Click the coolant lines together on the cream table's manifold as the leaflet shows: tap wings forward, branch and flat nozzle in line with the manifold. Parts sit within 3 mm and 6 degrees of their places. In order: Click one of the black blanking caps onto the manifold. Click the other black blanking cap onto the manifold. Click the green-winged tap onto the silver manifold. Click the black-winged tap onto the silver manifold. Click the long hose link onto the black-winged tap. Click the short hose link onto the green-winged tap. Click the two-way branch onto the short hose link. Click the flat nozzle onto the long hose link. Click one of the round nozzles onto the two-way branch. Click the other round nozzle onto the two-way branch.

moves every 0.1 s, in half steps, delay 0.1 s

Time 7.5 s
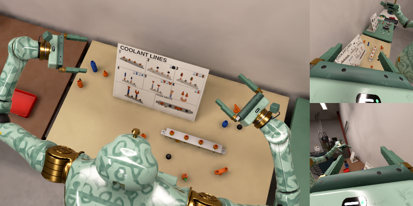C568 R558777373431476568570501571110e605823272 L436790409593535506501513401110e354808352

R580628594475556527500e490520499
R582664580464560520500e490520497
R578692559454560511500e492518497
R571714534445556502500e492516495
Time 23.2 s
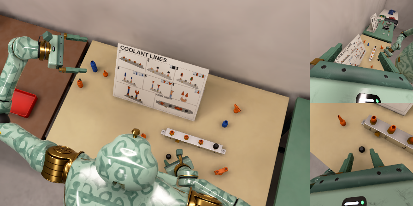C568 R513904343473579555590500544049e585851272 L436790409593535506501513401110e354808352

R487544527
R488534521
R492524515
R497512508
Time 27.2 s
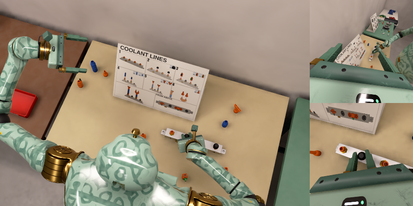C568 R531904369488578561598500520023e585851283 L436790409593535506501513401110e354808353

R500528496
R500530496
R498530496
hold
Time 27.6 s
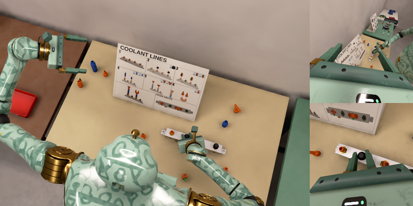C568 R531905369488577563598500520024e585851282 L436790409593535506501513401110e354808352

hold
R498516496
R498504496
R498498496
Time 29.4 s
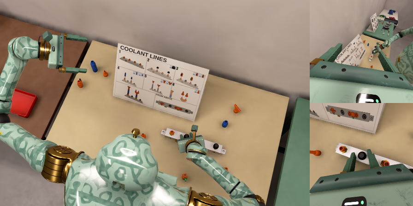C568 R531904369487579560598501520034e586850282 L436790409593535506501513401110e354808352

R506446448502500500500
R504446432502500500514e526478447
R499456415504500500500
R495472405506500501500
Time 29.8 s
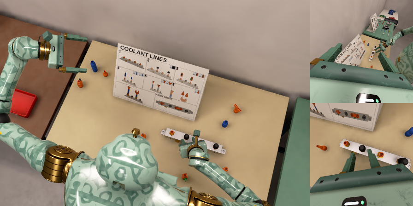C568 R532894359487578561598500520049e590846276 L436790409593535506501513401110e354808352

R495486401506502501500
R493496399506502501500
R493510401508500501500
R493524403508500501500
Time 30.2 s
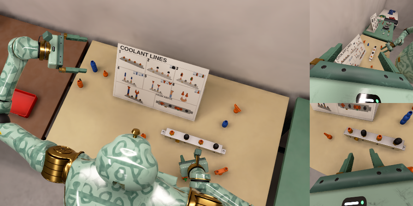C568 R531890339487576564598500519048e594840260 L436790409593535506501513401110e354808352

R494540411506500503500
R495548423504500502500
R496546445504500500500
R498536466
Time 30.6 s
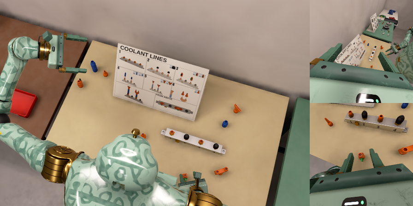C568 R530898321487573567598501519048e595834247 L436790409593535506501513401110e354808352

R498520482
hold
hold
hold
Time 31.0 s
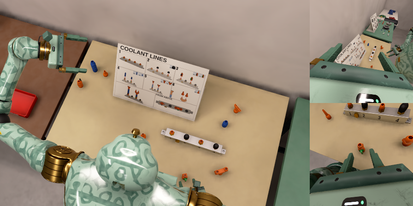C568 R530903316487572568598500519048e594834244 L436790409593535506501513401110e354808352

hold
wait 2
R498518514500502500500
R495536526500504500500
R492542533
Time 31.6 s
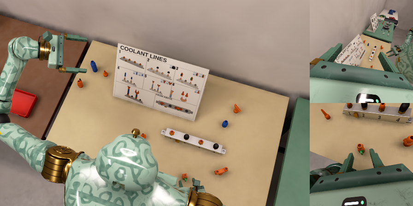C568 R529905318487572568598500518048e593835245 L436790409593535506501513401110e354808352

R492538533
R495532528
R498522520
R499512510
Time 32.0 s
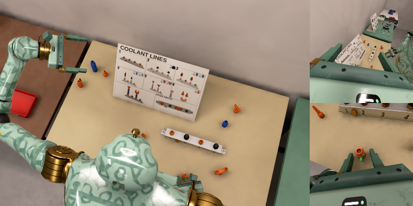C568 R528913325488572569599500517048e588844249 L436790409593535506501513401110e354808352

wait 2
R500498500500500500460
R500498500500500500460
R500498500500500500460
hold
R500500498
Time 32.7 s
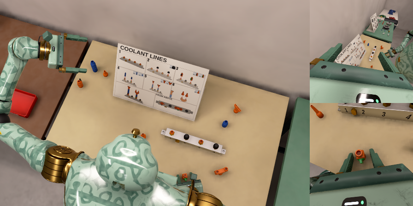C568 R528914325488572568599500517048e588844249 L436790409593535506501513401110e354808352

hold
R500500500500500500466
hold
hold
hold
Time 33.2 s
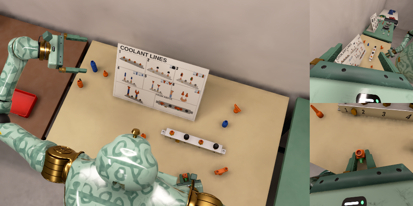C568 R528914325488572568599500517024e588844249 L436790409593535506501513401110e354808352

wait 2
R502476498
R506454501500502500500
R527450509500510500500
R550456522500518500500
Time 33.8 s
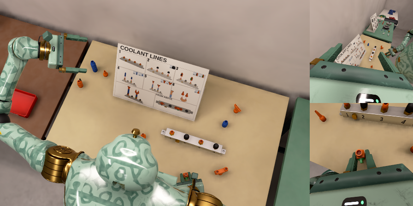C568 R529908326489572568599500516024e589842249 L436790409593535506501513401110e354808352

R564462535500526500500
R567466550500532500500
R553472562500536500500
R534476572500536498500
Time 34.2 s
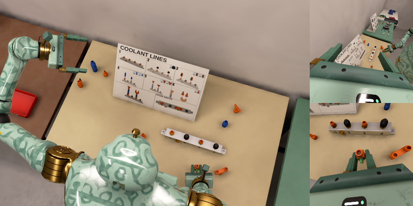C568 R543899336504572569600501493024e592840252 L436790409593535506501513401110e354808352

R513484580500534498500
R497488580500532500500
R488492567500524500500
R485496547500514500500
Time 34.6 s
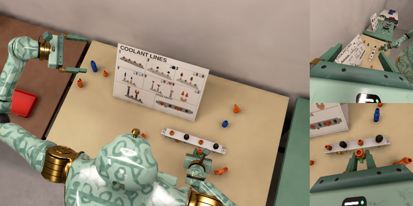C568 R544897350518572567596501473024e584851259 L436790409593535506501513401110e354808352

R489498523
hold
R500498500502500500500
R500500498
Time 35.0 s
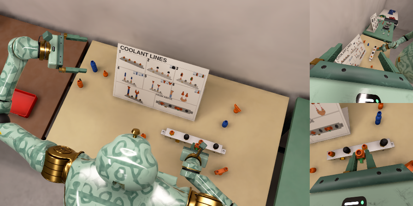C568 R542897355521572566595500469024e577857264 L436790409593535506501513401110e354808352

hold
hold
hold
R512502515
R522504533
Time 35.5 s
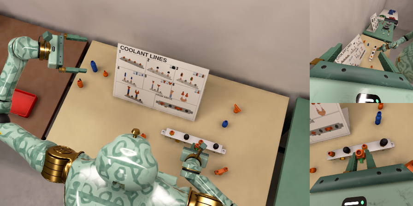C568 R542897355521572566595501469024e578857264 L436790409593535506501513401110e354808352

R528508541
R524510537
R517516524500500500500
R509522511
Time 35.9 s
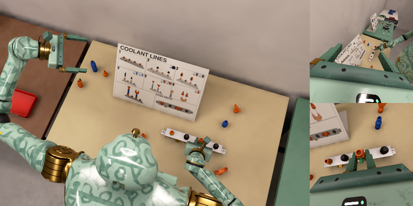C568 R548899363521572566595500469024e579856269 L436790409593535506501513401110e354808352

R502526502
R500524498
R500522498
R500522498
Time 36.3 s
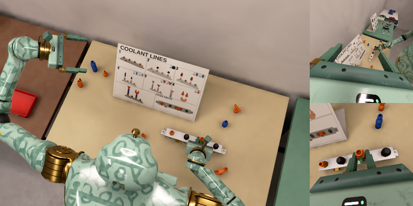C568 R548904364522572566595500469024e579856269 L436790409593535506501513401110e354808352

R500526498
R500528498
R500528498
hold
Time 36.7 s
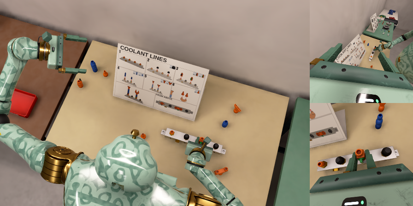C568 R548904364522570568595500469024e579856269 L435790409593535506501513401110e354808352

hold
hold
R500514498
R500504498
R498498498
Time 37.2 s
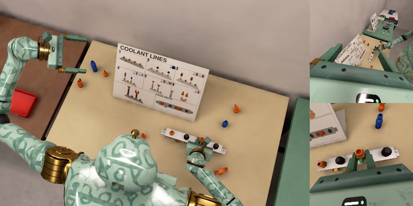C568 R548904364522570568595500469024e579857269 L435790409593535506501513401110e354808352

R498492498
hold
hold
R500494498500500500510
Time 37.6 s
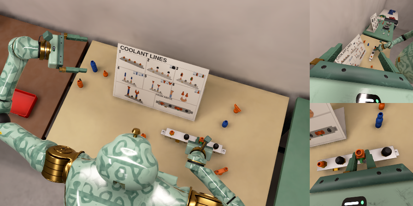C568 R548904364522572566595500469024e579857270 L436790410593535506501513401110e354808353

R500496498
hold
hold
R500502500
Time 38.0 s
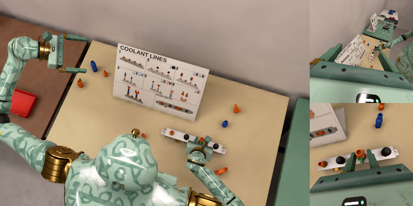C568 R548904364522572566595500469034e579856269 L436790409593535506501513401110e354808352

hold
hold
hold
R496480483
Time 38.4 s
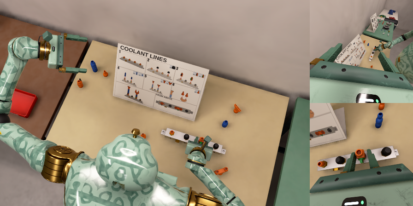C568 R548904364522572566595500469034e579856270 L436790409593535506501513401110e354808352

R491458469
R498444462
R512438465
R538438468
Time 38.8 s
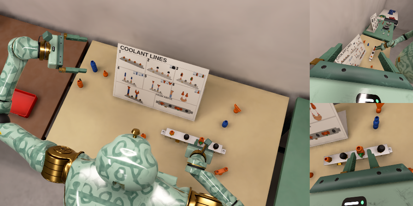C568 R548895358521572566595500469034e581855266 L436790409593535506501513401110e354808352

R564446471
R582472471
R586498471
R569516478
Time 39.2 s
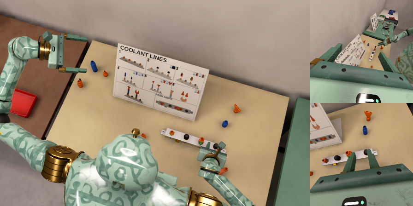C568 R561887352521572566595500469034e592843259 L436790409593535506501513401110e354808352

R546520485
R523514493
hold
hold
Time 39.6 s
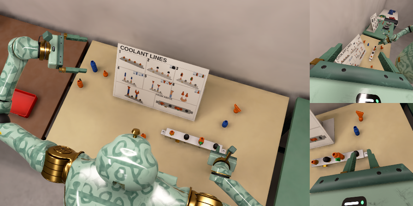C568 R570890349521572566595500469034e598833255 L436790409593535506501513401110e354808352

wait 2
L504496500498500498500
L510490499497500494500e502500502
L516484500495500489500e500500500
L522478498494498483500e502502502
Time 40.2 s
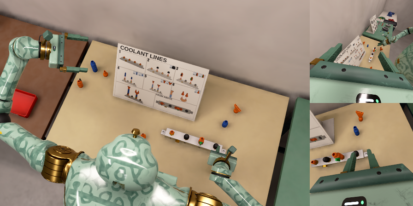C568 R570890349522572566595500469034e598833255 L437788409594533505502512401110e354809353

L528472499490498479500e502502502
L532464502485498474500e503496506
L534456504481496470500e505496509
L536452506478494465500e505502507
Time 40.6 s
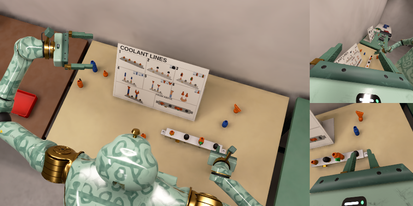C568 R570890349522572566595500469034e598833255 L444781410599515505505500400110e355808354

L535446510470494460500e507502509
L532442518465492458500e507502509
L529444525457490455500e507498511
L524448533451490454500e507498511
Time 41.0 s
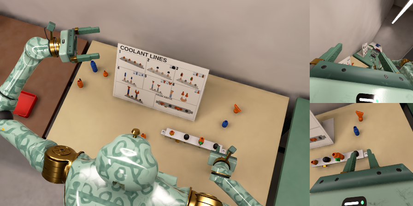C568 R570890349522572566595500469034e598833255 L451771412599491509507478403110e356808356

L519454544443488453500e507496511
L514466558435484454500e509496511
L510486568427482455500e509498511
L508508575420482457500e511500513
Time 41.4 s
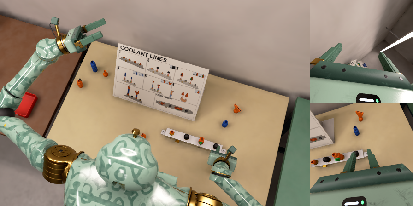C568 R570890349522572566595500469034e598833255 L455762424589466531499432427110e359807359

L505534581414480462500
L503564581409476468500
L502592573406474473500e511492513
L501620561404472479500
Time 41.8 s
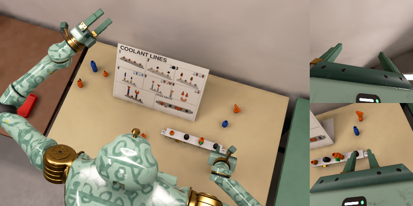C568 R570890349522572566595500469034e598833255 L456771439576473559487405473110e360806361

L499644542403470489500
L494664519402468497500e509486513
L489672491405468503500e507486511
L480672466410468512500e509486511
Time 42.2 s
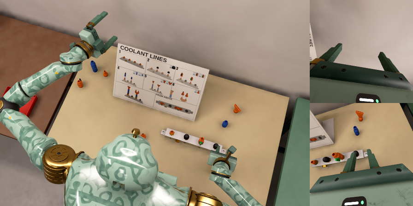C568 R570890349522572566595500469034e598833255 L455807446557525578478413544110e362804364

L470666442413468520500e507484511
L460654423418470527500e511486513
L452638408424474534500e507486511
L443616399431476539500e509486511
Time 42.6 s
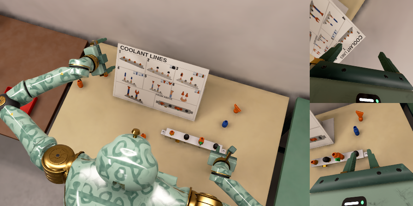C568 R570890349522572566595500469034e598833255 L448836433536569562476442578110e363802366

L437594394437480541500e509486511
L433574396445484542500e507488509
L433554402451488541500e509486509
L436536410457492539500
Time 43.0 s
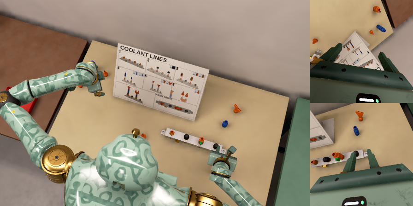C568 R570890349522572566595500469034e598833255 L433856409502597526476476594110e365798368

L439522421463494538500
L443512431468498535500
L450506442472500531500
L459502453479502528500
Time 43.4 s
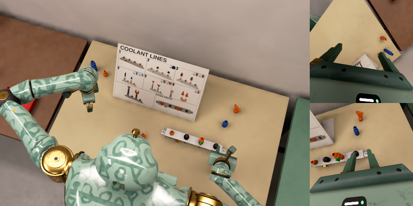C568 R570890349522572566595500469034e598833255 L422859396480598505478491597110e365797368

L466498464483502522500
L473496475486502517500
L480496482490502513500
L489496489495502508500
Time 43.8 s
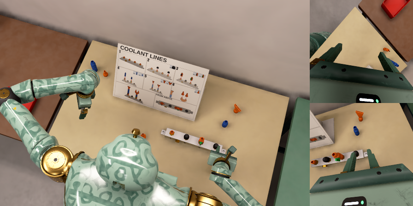C568 R570890349522572566595500469034e598833255 L415859389466594494480499598110e366795369

L494498495498500504500
L498500498
hold
hold
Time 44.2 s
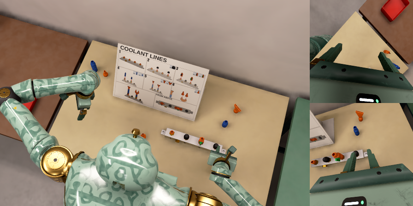C568 R570890349522572566595500469034e598833255 L414859388463593493480500598110e366795369

L500496504500500500460
L495486524500500500460
L491476547500500500460
L486476575500500500472
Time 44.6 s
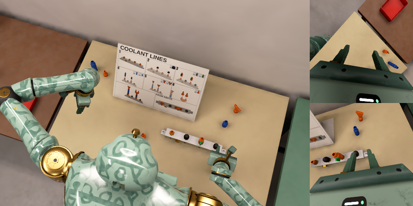C568 R570890349522572566595500469034e598833255 L414857391463593493480500598067e367794370

L483486595
L480512602
L479538600
L482560591
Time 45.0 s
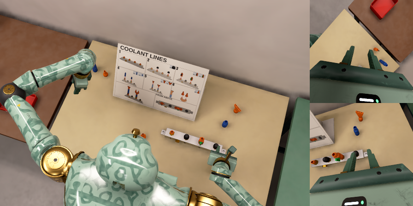C568 R570890349522572566595500469034e598833255 L410858413463593491480501598042e372796374

L483572581
L486582573
L486590567
L487594559
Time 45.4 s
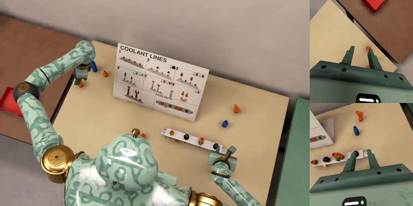C568 R570890349522572566595500469034e598833255 L407872427463593491480501598042e379803378

L488590551
L492572539
L495550526
L498526514
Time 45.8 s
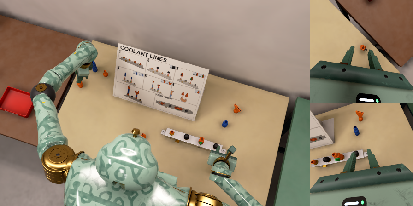C568 R570890349522572566595500469034e598833255 L405890438463593491480501598042e393815382

L500510504
hold
hold
hold
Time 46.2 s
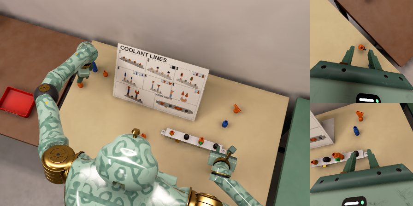C568 R570890349522572566595500469034e598833255 L405891438463593493480500598042e393816382

hold
hold
L498520502500504500500
L496542504500506500500
L494554503500506500500
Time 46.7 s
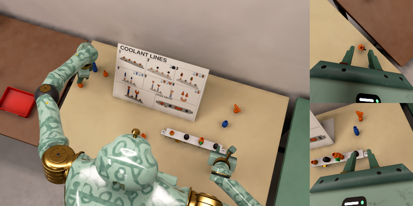C568 R570890349522572566595500469034e598833255 L404896439463593493482500598042e395818381

L488550501500504500500
L486540498
L488528499
L494514499
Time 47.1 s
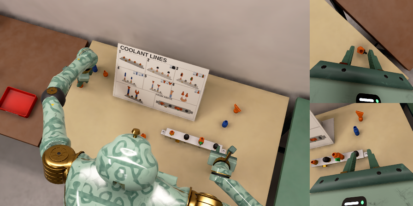C568 R570890349522572566595500469034e598833255 L402904439463593493484501599042e398822381

L498504500
hold
L498500500502500500460
L500498500502500500460
L500498500500500500467
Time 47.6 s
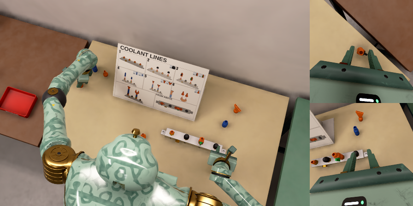C568 R570890349522572566595500469034e598833255 L402905439463593494484500599019e399823381

hold
hold
hold
L502474498500502500500
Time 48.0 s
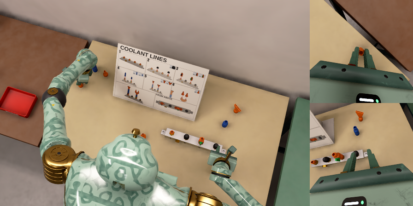C568 R570890349522572566595500469034e598833255 L402905439463593494484500599016e399823381

L507448495500504500500
L519434490500516500500
L532436482498528500500
L541442478498536500500
